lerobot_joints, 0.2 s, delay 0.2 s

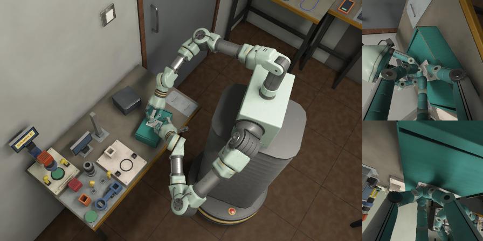R joints 80 19 -109 87 104 -32 -94, 522 81 82, 9 65 -75, -96 26 11, 0, tips 0 -6 145, 3 3 145, -6 2 146. L joints 30 48 -58 129 46 -56 68, 450 89 104, 54 -59 -60, -70 8 -71, 19, tips 0 18 147, 15 -9 146, -15 -9 147. Torso joints 400. Base. Camera 134 849 1647, 13 -46 -88, -93 -36 5
{"right_j1.pos": 80.0, "right_j2.pos": 18.5, "right_j3.pos": -108.9, "right_j4.pos": 86.7, "right_j5.pos": 104.4, "right_j6.pos": -32.3, "right_j7.pos": -93.6, "right_grip.pos": 0, "right_thumb_x.pos": 0.0, "right_thumb_y.pos": -5.8, "right_thumb_z.pos": 145.2, "right_index_x.pos": 3.2, "right_index_y.pos": 3.3, "right_index_z.pos": 145.5, "right_middle_x.pos": -6.4, "right_middle_y.pos": 1.8, "right_middle_z.pos": 145.8, "left_j1.pos": 30.3, "left_j2.pos": 48.4, "left_j3.pos": -57.9, "left_j4.pos": 128.8, "left_j5.pos": 45.7, "left_j6.pos": -56.3, "left_j7.pos": 68.0, "left_grip.pos": 14, "left_thumb_x.pos": 0.0, "left_thumb_y.pos": 18.0, "left_thumb_z.pos": 147.0, "left_index_x.pos": 15.3, "left_index_y.pos": -9.2, "left_index_z.pos": 146.3, "left_middle_x.pos": -14.9, "left_middle_y.pos": -8.5, "left_middle_z.pos": 146.8, "t1.pos": 399.7, "forward.pos": 0.0, "left.pos": 0.0, "turn_left.pos": 0.0}

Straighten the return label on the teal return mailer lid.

{"right_j1.pos": 81.9, "right_j2.pos": 19.2, "right_j3.pos": -110.8, "right_j4.pos": 91.1, "right_j5.pos": 100.0, "right_j6.pos": -30.9, "right_j7.pos": -87.6, "right_grip.pos": 31, "right_thumb_x.pos": 0.0, "right_thumb_y.pos": 22.5, "right_thumb_z.pos": 124.3, "right_index_x.pos": -29.8, "right_index_y.pos": -17.3, "right_index_z.pos": 111.0, "right_middle_x.pos": 28.8, "right_middle_y.pos": -17.4, "right_middle_z.pos": 110.5, "left_j1.pos": 30.7, "left_j2.pos": 59.1, "left_j3.pos": -55.9, "left_j4.pos": 133.3, "left_j5.pos": 50.6, "left_j6.pos": -50.6, "left_j7.pos": 65.5, "left_grip.pos": 14, "left_thumb_x.pos": 0.0, "left_thumb_y.pos": 18.0, "left_thumb_z.pos": 147.0, "left_index_x.pos": 15.7, "left_index_y.pos": -9.6, "left_index_z.pos": 146.2, "left_middle_x.pos": -14.5, "left_middle_y.pos": -8.8, "left_middle_z.pos": 146.8, "t1.pos": 399.7, "forward.pos": 0.0, "left.pos": 0.1, "turn_left.pos": 0.0}
